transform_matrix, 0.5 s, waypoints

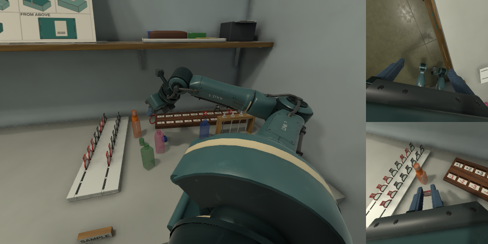R 393 -544 143, 68 -20 -70, -29 -96 0, 19. L 520 169 247, 0 0 -100, 0 -100 0, 110. Base. Head -67 29. Camera 65 -84 407, 34 -80 -49, -92 -39 0
right matrix: 0.672 -0.286 0.683 0.393 -0.201 -0.958 -0.203 -0.544 0.712 -0.001 -0.702 0.143; gripper: 0.019
left matrix: 1.000 0.001 0.001 0.520 0.001 -1.000 -0.001 0.169 0.001 0.001 -1.000 0.247; gripper: 0.110
base: 0.000 0.000 0.000
head: -1.166 0.509

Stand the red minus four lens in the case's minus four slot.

right matrix: 0.444 -0.773 0.454 0.336 -0.542 -0.635 -0.551 -0.720 0.714 -0.002 -0.700 0.108; gripper: 0.016
